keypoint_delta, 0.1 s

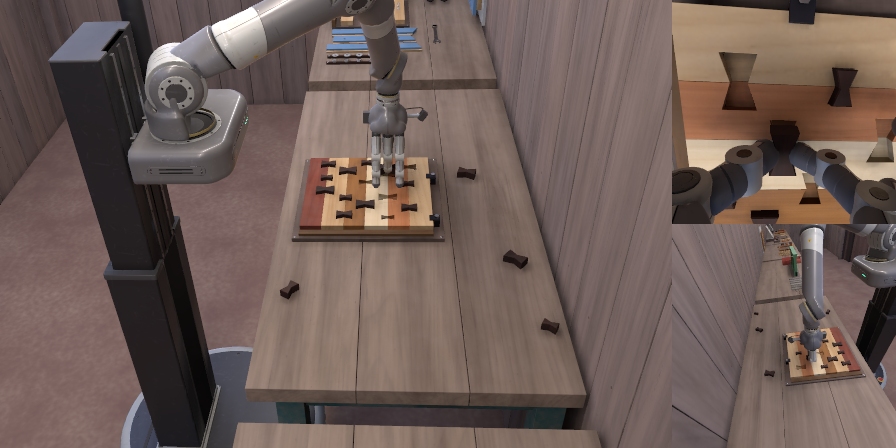R 96 1008 1609, -1 100 -7, -6 -7 -100, 7, tips 0 -16 176, 30 95 176, 0 14 178, -30 95 176. Base. Camera 1077, -3 60 80, 100 4 0

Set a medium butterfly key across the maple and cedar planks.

R500506500499498493500500507t500508497i500500500m500487494r500500500 B500500500
